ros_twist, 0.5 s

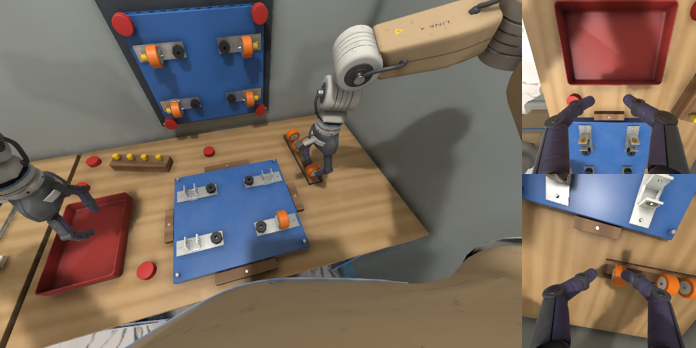R 391 -256 104, 0 0 -100, 98 21 0, 35, tips 0 -26 146, 0 26 147. L 349 320 140, 0 0 -100, 100 5 0, 42, tips 0 30 146, 0 -29 147. Base. Camera 91 -18 553, 56 -14 -81, -25 -97 0

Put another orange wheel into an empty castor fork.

right_twist: {linear: {x: 0.054, y: -0.059, z: -0.031}, angular: {x: -0.01, y: 0.00, z: -0.24}}
right_gripper: {position: 0.035}
right_thumb: {thumb_x: 0.000, thumb_y: 0.000, thumb_z: 0.000}
right_index: {index_x: 0.000, index_y: 0.000, index_z: 0.000}
left_twist: {linear: {x: 0.000, y: 0.000, z: 0.000}, angular: {x: 0.00, y: 0.00, z: 0.00}}
left_gripper: {position: 0.042}
left_thumb: {thumb_x: 0.000, thumb_y: 0.000, thumb_z: 0.000}
left_index: {index_x: 0.000, index_y: 0.000, index_z: 0.000}
cmd_vel: {linear: {x: 0.000, y: 0.000}, angular: {z: 0.000}}
